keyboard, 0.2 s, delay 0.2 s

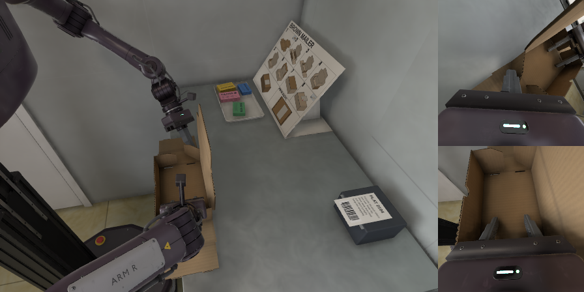R -115 638 405, -13 70 71, 98 0 19, 56. L -112 616 618, 41 70 -58, -45 -40 -80, 0. Base. Camera 1456, -2 71 71, 100 2 0

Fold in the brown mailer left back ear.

L> a5 s13 k2 q7 j2
